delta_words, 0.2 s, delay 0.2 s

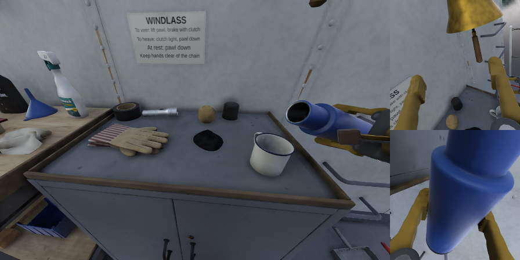R 346 167 282, 5 33 94, 28 -91 31, 73. L -4 -213 279, 81 7 58, 57 5 -82, 100. Camera 280, 0 54 84, 100 0 0

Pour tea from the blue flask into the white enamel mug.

R right 1 down 6 tipaway 2 tipright 12 close 10 L right 0 tipaway 0
